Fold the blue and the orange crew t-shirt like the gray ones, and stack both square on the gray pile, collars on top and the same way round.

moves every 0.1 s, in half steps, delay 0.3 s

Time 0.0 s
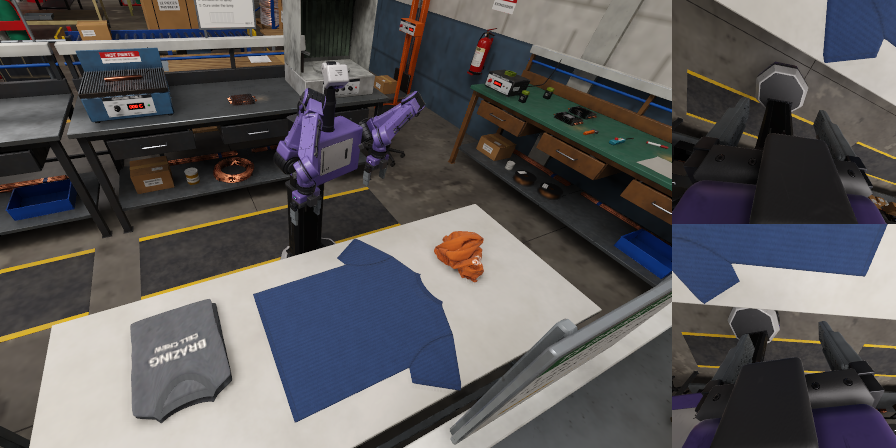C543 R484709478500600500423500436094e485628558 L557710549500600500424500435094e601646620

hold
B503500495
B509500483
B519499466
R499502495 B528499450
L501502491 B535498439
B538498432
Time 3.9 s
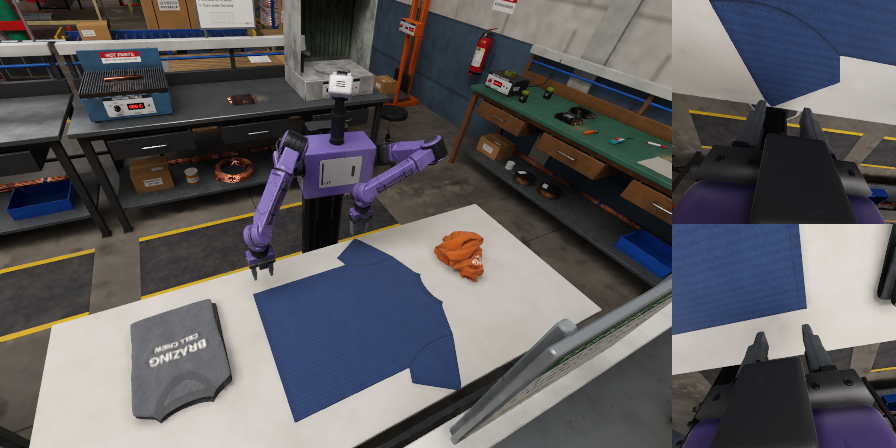C543 R446752437500600501408500460050e472644500 L541752506500600500408500460050e610659536

hold
R501502498
hold
hold
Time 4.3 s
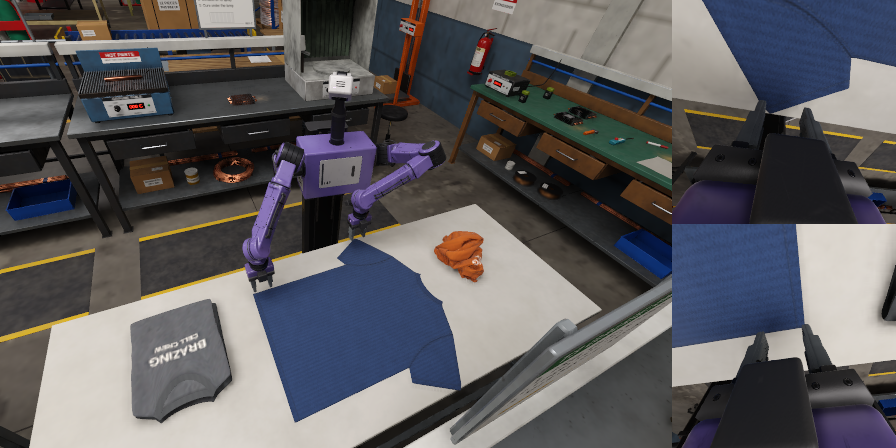C543 R445760432500600501409500458050e469652493 L541760507500600500409500458050e609663533

R499510502 L500510500
R499522502 L502522501
R500538504498500499500e504520486 L503538502
R502552504e503526483 L505550503
R502560504 L505560503e491526480
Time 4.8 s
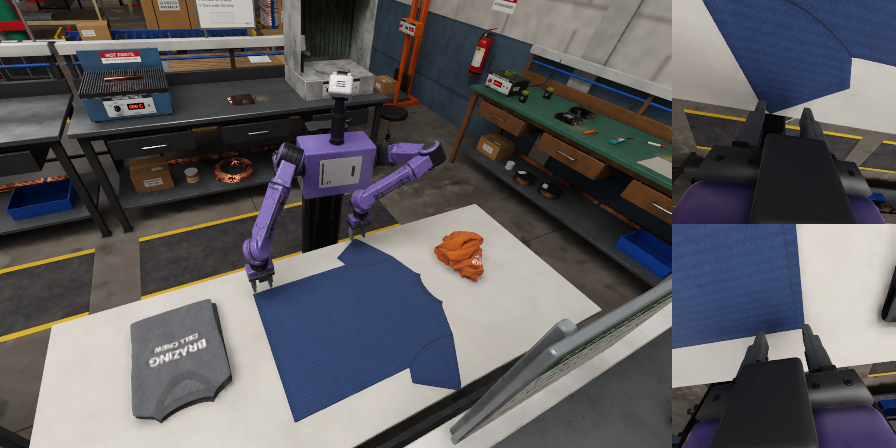C543 R445760432500600501409500458050e469652492 L541760507500600500409500458050e609663532

R504564505 L507564504e489526479
R501556505 L505556503e490522482
R501546505 L505546503
L503528502
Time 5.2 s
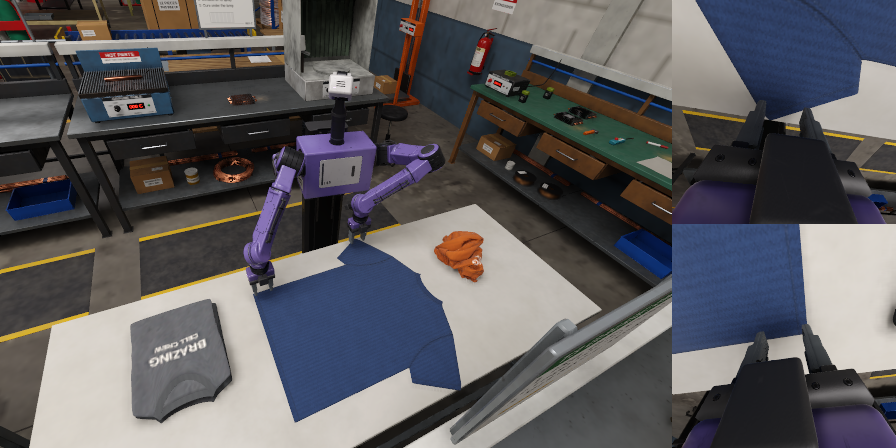C543 R445767433500600500409500458050e469656490 L542767507500600500409500458050e608666530

R501514503
hold
hold
hold
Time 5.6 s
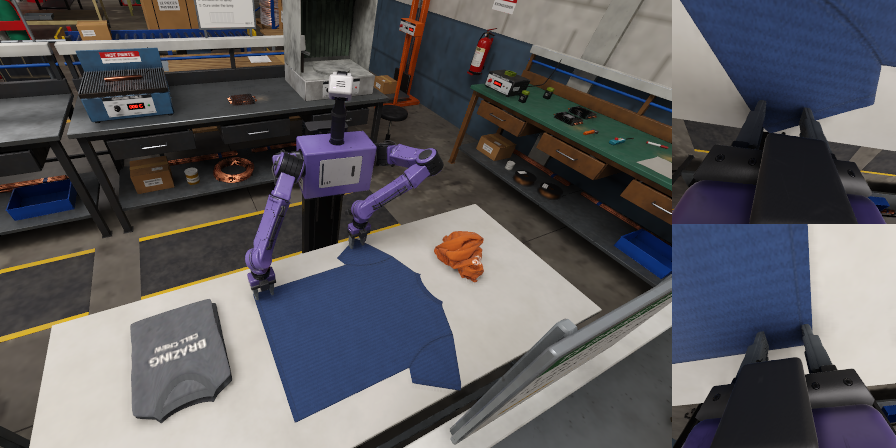C543 R446775433500600500409500458050e469660487 L542775507500600500409500458050e606669528

R500502500
L500502500
R500504500 L500504500
R500508500 L500506500
R500510500 L500508500
R502512501 L500510500
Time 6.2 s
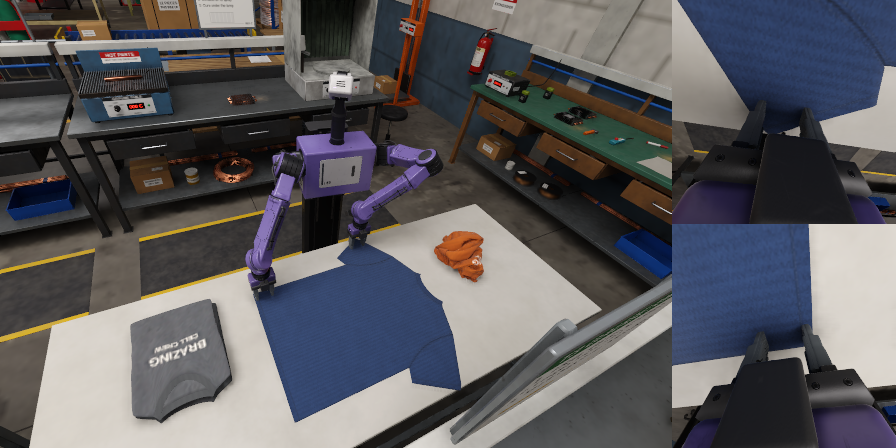C543 R446775433500600500409500458050e469660487 L542775508500600500409500458050e606670527

R502516501 L501512498
R502518501 L503514499
hold
L503514499502500501500
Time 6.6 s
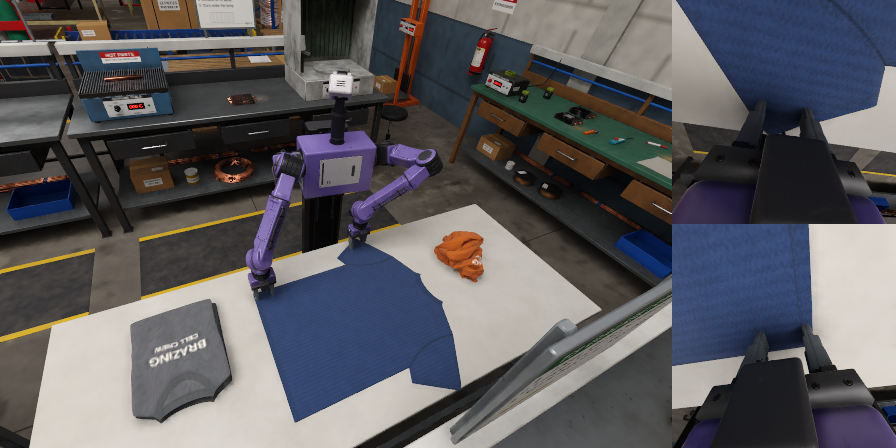C543 R446775433500600499409500458050e469660487 L542776508500600500409500458050e606670527

hold
hold
hold
R502514501 L501510498
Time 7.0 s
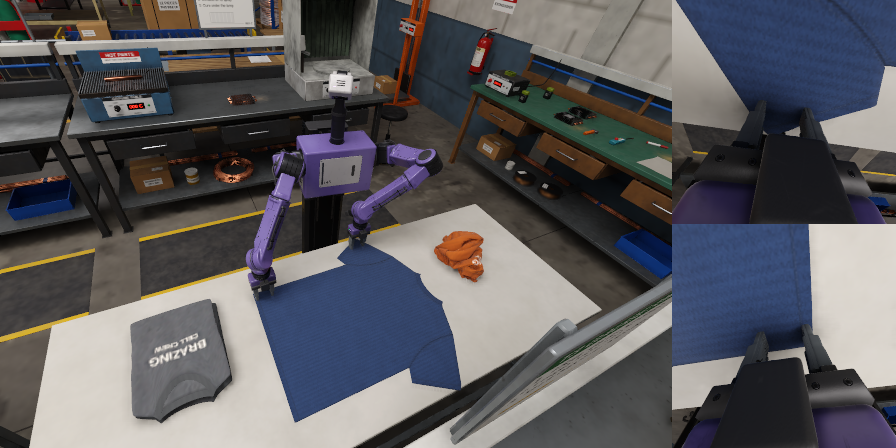C543 R446775433500600499409499458050e469661487 L542776508500600499409499458050e606670527

R502510501 L501508498
hold
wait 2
R502508501503500499494 L502506501500500500494
R502508501503500499490 L502506501500500500490
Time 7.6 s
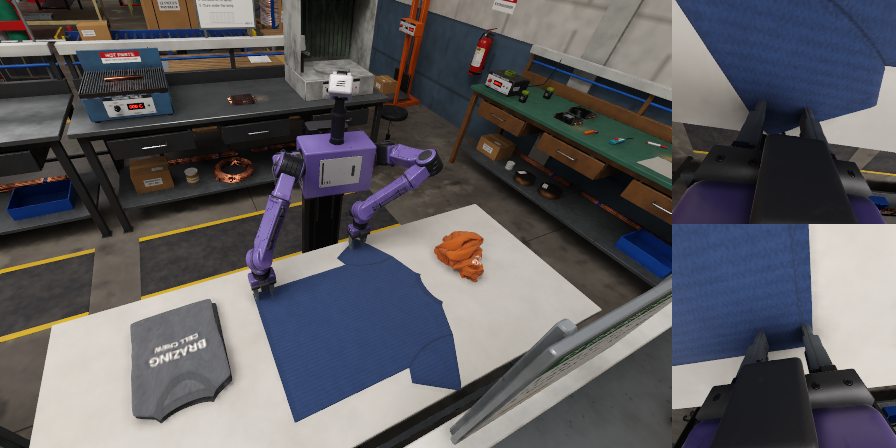C543 R446775433500600499409499458050e469660487 L542776508500600500409500458050e607670527

hold
R500508500500500500497 L501506498500500500497
hold
R500508500500500500495 L501506498500500500495
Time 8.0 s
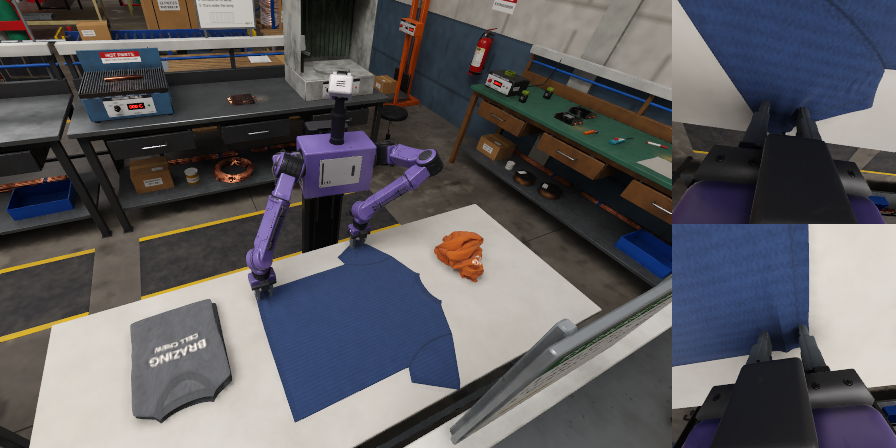C543 R446775433500600499409500458040e469660487 L542776508499600500409499458040e607670527

hold
R500508500503500499497
hold
hold
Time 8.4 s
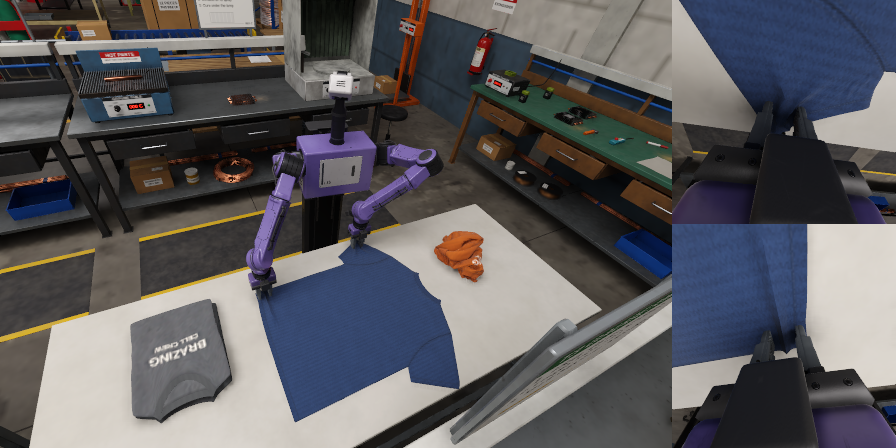C543 R446775433500600499409499458033e469660487 L543776508499600499409499458032e607670528

hold
hold
hold
R500508500500500500503
